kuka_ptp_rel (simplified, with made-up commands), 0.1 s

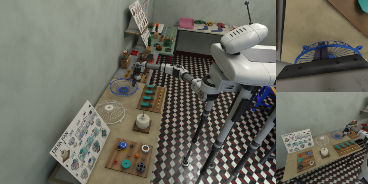R joints 72 85 -92 54 -84 78 -52, 754 -449 39, 17 10 -98, -55 84 -1, 1. Torso joints 649. Base. Camera 732 970 1044, -1 -79 -61, -100 -2 5

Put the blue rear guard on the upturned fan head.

PTP_REL {A1 1.49, A2 1.00, A3 0.29, A4 3.88, A5 0.35, A6 0.71, A7 1.85}
GRIP(0.0)
